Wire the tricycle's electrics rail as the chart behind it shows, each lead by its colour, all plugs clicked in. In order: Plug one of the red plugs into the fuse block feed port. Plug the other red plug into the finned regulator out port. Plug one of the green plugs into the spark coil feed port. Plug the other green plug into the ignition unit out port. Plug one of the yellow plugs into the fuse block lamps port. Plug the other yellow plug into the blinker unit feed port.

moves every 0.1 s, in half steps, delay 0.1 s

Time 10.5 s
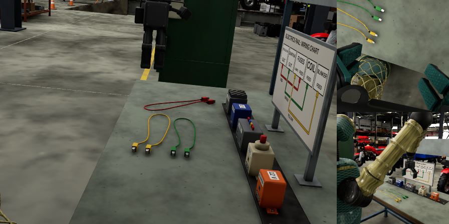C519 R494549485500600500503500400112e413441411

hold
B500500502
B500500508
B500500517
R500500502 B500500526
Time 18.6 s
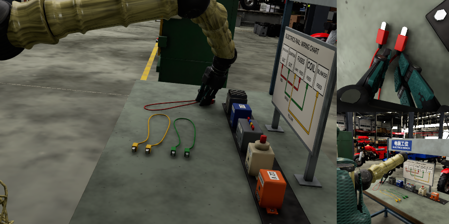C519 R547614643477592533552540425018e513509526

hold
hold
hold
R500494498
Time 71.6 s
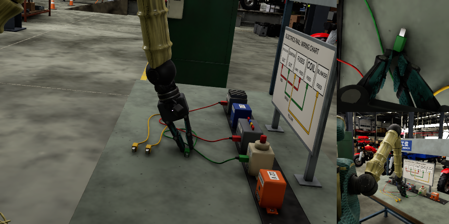C519 R523614522541591498409541505014e465448508

R500498500
R500492500
R500482500
R498472502
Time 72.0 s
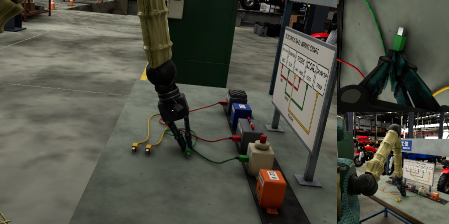C519 R524614522541591498409541505006e465447509

R498466502
R500472500
R500480500
hold
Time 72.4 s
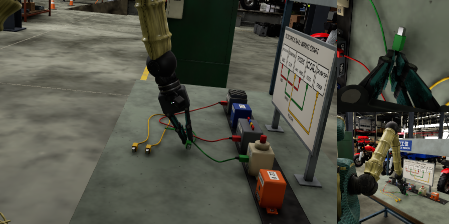C519 R523608522541591498409541505006e459443512

hold
R500500500
hold
hold
hold
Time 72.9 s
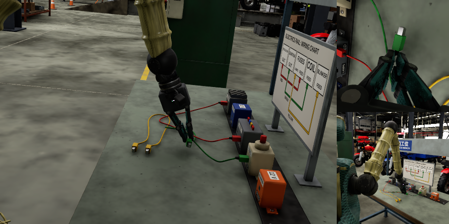C519 R524607522541591498409541505006e457442513

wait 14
R499490508499492508500
R503480518499480516500
R507476541496464526500
R507478561493452536500
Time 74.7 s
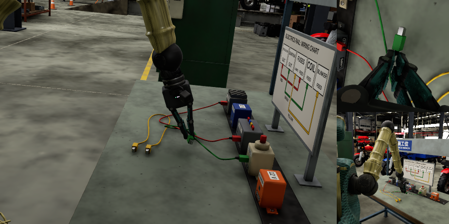C519 R524604525534594502406534495006e454442519

R510484573489446541500
R512490575485444541500e492550600
R514494573481444539500
R516496574477444538500
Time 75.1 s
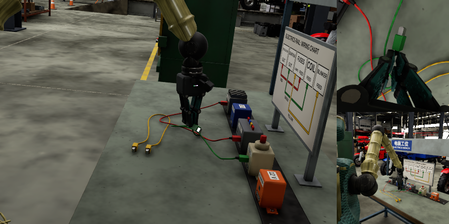C519 R526601538508600501409507460006e448449543

R516500576471444534500
R518502576469442530500
R518504574466442527500
R520504572462444523500
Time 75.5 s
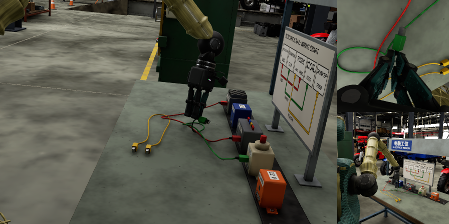C519 R530601556484596475441471425006e450464561

R524508574460444519500
R526510574459444515500e501580556
R528512571457452511500e519572532
R533514567459460507500e528574522
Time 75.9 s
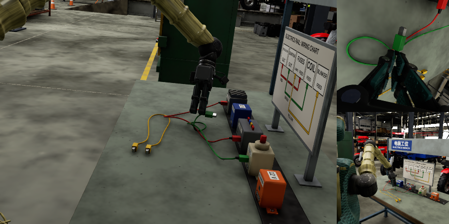C519 R535602572488581442479441422006e449482577

R537518559460476503500e528596530
R538520551462488501500
R533522535470496500500
R525518514480500498500
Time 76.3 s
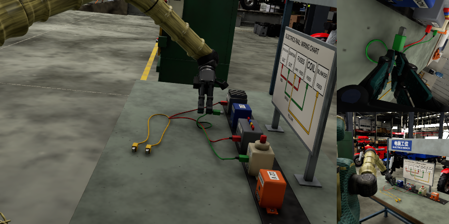C519 R543606584496560420492420440006e455502583

R514510501
hold
R500498500500498500500
hold
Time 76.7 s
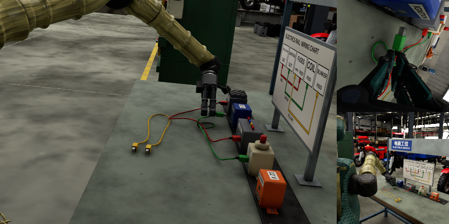C519 R545607585496555417492417445006e458512584

R500500500
hold
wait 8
R500500500
R504502502
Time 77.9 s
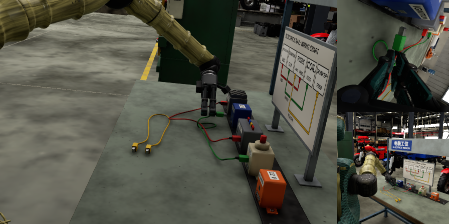C519 R546607585497555417492417445006e458512585

R506504504498500500500
R508504505
R508504503498498502500
R508504503498498502500
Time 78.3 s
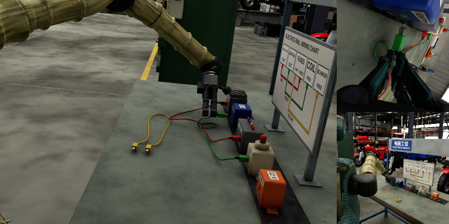C519 R547608586497554416492416446006e459515584

R508504503
R510502501498500500500
R510500501
R510500499
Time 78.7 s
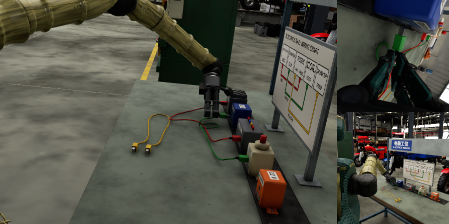C519 R549609586497553415493415447006e460518584

R510500499
R510500499
R510500499498500500500
R510500501488500499500
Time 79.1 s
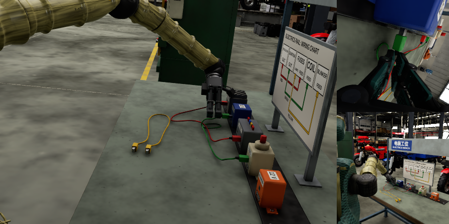C519 R551609586497553415493415447006e462520583

R512500501482498501500
R512502501
R510500501
R514496499504498498500
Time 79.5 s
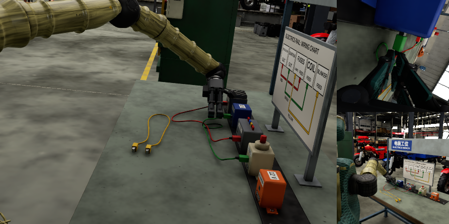C519 R552609587496546411494411454006e463527583

R516498499508498497500
R518498499
R514500499
R514500499
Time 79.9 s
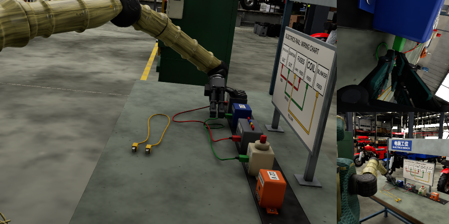C519 R554609587496549413494413451006e465526582

hold
R508500499
R504500498
hold
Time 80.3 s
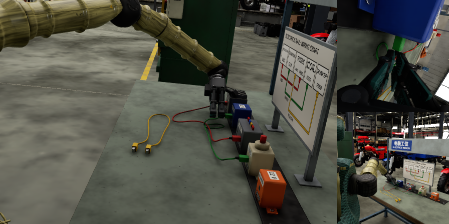C519 R554609587496549413493413451006e465526582

hold
R500500500500500500500
hold
hold
hold
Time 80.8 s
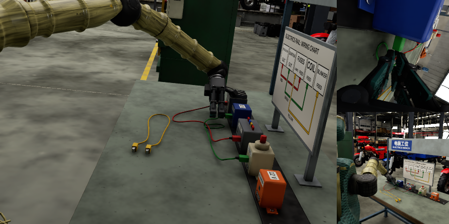C519 R554609587496549413494413451006e464526582

R500500500500500500539
hold
hold
hold
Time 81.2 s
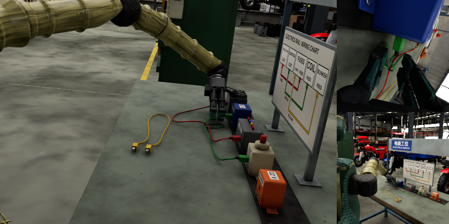C519 R554609586496549413494413451042e464526582

hold
R495490508508498499500
R490476519518498499500
R480454526530500500500
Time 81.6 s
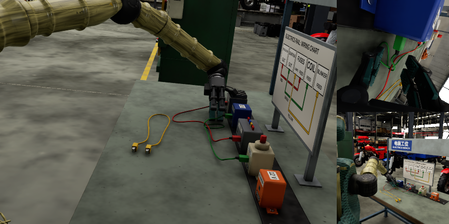C519 R554608588497553415494415448046e464524582

R468440527540500499500
R460430525546498500500
R452426520548498500500
R451424514550500500500
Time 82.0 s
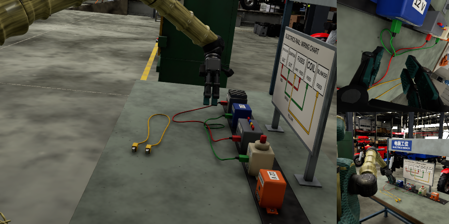C519 R548597593498572431494431428046e457498580

R451424508550500502500
R456432502544500502500
R466448501534502501500
R480470500522502502500
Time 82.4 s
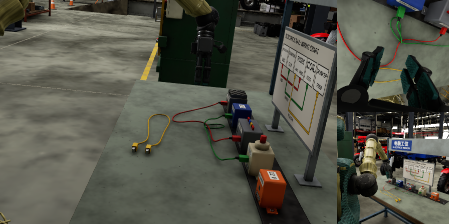C519 R536580595499593463494463407046e448468566

R494488502
R500498500502500502500
hold
hold
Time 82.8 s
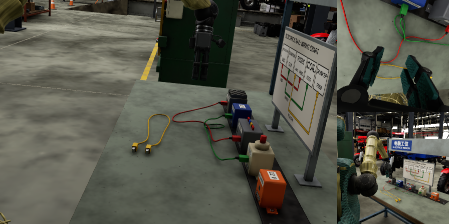C519 R535577595498595469494469405046e447461561

B500500496
B500500484
B500500467
R500500494 B500500452
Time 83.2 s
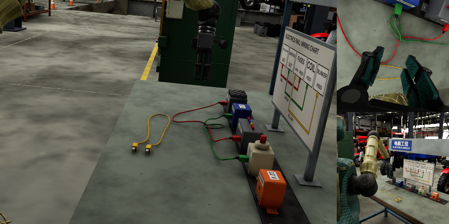C519 R537577588497595469491468406046e448461558

R501500492 B500500441
B500500435
B500500434
R500498500 B500500439
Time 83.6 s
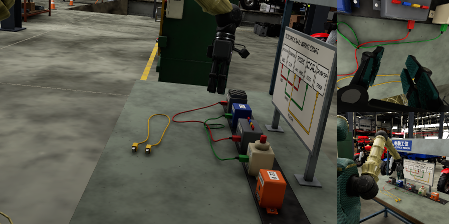C519 R547578549492595470474469409046e453461538

B500500449
R500500504 B500500463
B500500480
R500500506
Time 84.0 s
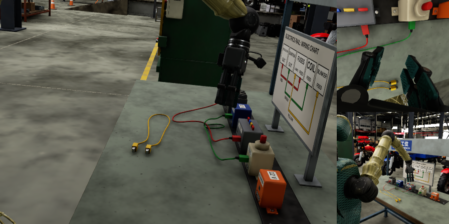C519 R549578519488595472462469413046e455461518

R500498506
hold
hold
hold
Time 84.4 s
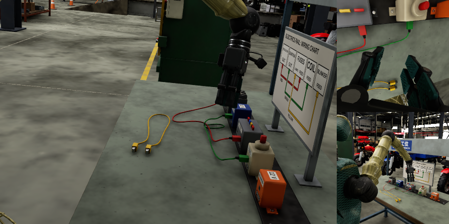C519 R549577519488595471462469413046e455461517

R500496502
R500484502e500484500
R498468500e500468500
R498456500e500458500
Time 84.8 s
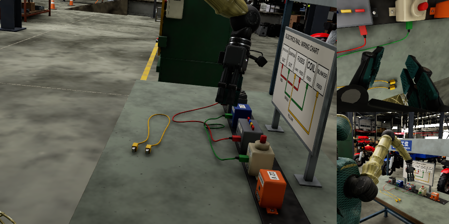C519 R549575519488595471462469413046e455460517

R498448500e498454498
R500448500e498454498
R500456498e500458500
R500460498e500460500
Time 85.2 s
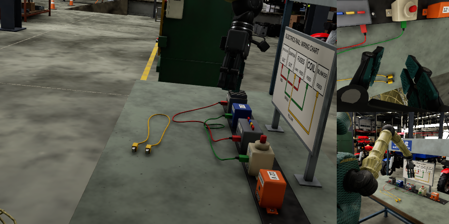C519 R549564519488595471462469413046e454450517

R500460500e500460500
R500460500e500460500
R498458500e500458500
R498458500e500458500
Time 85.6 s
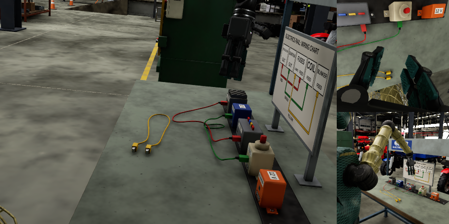C519 R549555519488595471462469413046e454441517

R500460500e500460500
R500468502e504464500
R500480502e506474500
Re504488502
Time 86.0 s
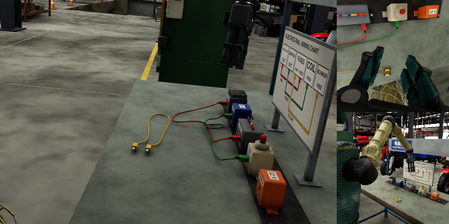C519 R549548519488595471462469413046e455432517

hold
hold
hold
hold
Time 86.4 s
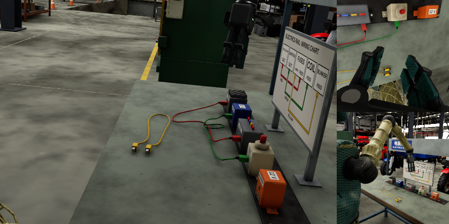C519 R549548519488595471462469413046e455431517

R482506503504508498500
R464516503508518497500
R439530505513532491500
R421542510517542487500
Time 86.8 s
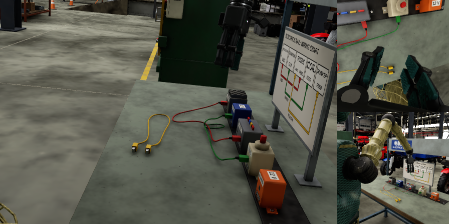C519 R544550520487596476453473416046e453429517

R411552511519548486500
R411558511519550484500
R411562509520552482500
R413564509518552479500
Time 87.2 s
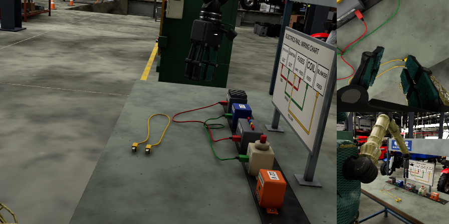C519 R525563522494600494423491436046e445421517

R413566509514552479500
R415566509512550479500
R417568509510550477500
R417570505506552474500
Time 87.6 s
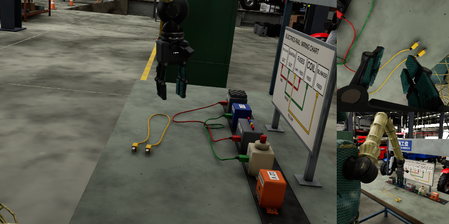C519 R507577524510599503405511471046e440417517

R419572505504552474500
R423574506502548474500
R431576504498542476500
R444574501498536478500e544560530
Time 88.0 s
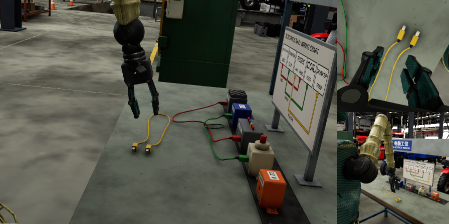C519 R489594525530595498405530508046e443421520

R464560501497522484500e542556522
R484542501499510490500e535544509
R496522500e520524504
R500506500500500498500e508508501
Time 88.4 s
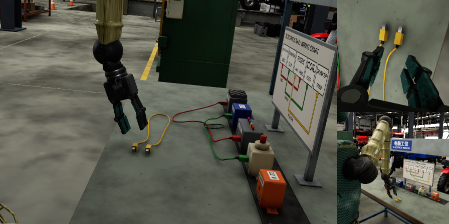C519 R483605525539592491411540521046e452432525

R500498502e502500498
hold
R500502500500498500472
R502508498500494500500
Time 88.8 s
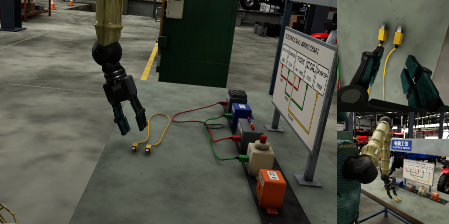C519 R483605525540591491411541521046e453433525

R502516496500492500500
R504522494500490502500
R507526493500488502500
R508526495498490500500
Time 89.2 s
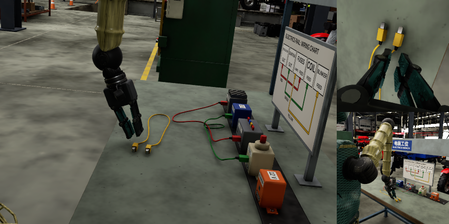C519 R483609525540591493410540516018e457436522

R508524497
R506516500500498500500
R504512500
R502506498
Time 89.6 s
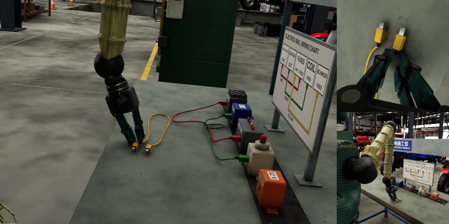C519 R485614524540592494409540511018e462441520

R500504500
hold
hold
R502502500500500500483
